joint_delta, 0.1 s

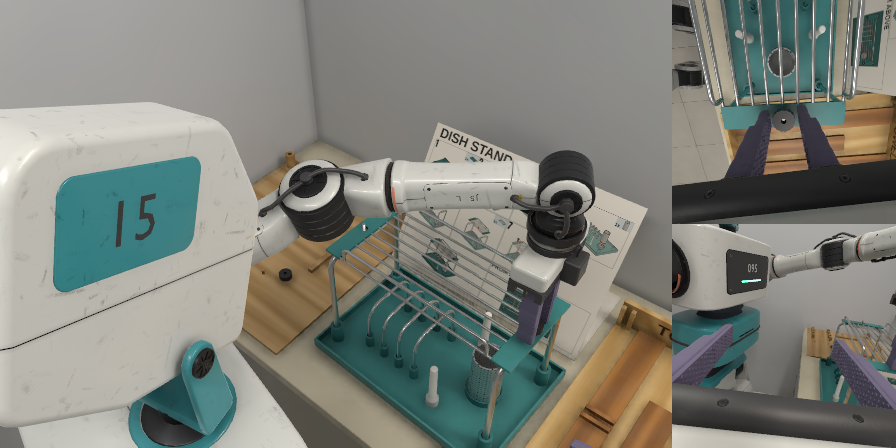R joints 28 54 -3 92 -31 106 -63, 340 -246 326, -34 94 -7, 94 34 -2, 128. L joints 106 -9 -94 39 -75 98 154, 551 -39 250, 0 0 -100, 96 26 0, 35. Torso joints 373. Base. Camera 29 -368 990, 39 62 -68, 81 -58 -7

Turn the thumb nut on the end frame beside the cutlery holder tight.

L500500500500500500499465
